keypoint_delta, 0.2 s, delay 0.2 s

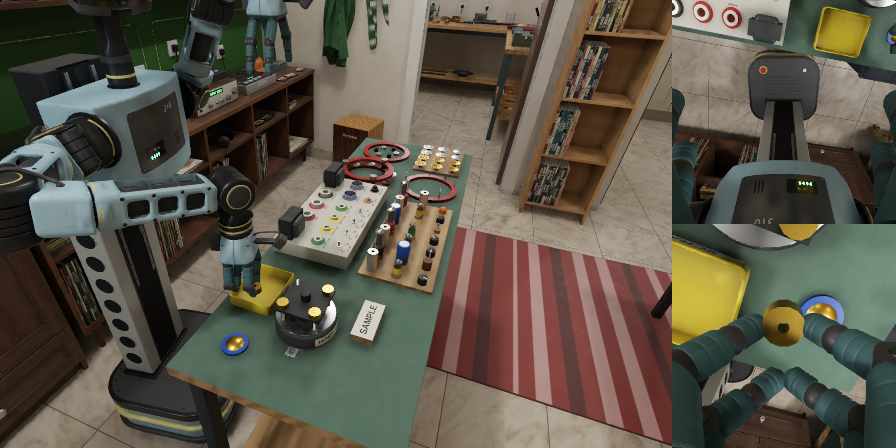R -169 547 584, 2 100 0, -1 0 -100, 18, tips 18 -17 131, 19 17 131, -19 7 128, -19 -7 128. L -130 170 851, 0 100 0, -19 0 -98, 112, tips 19 66 131, 19 -66 131, -19 -66 131, -19 66 131. Base. Camera 680, 2 56 83, 100 -3 0

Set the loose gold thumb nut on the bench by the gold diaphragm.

R414546459515499477480499524t500506498i501491497m500501500r500499500 L500500500500500501500500501 B500500500
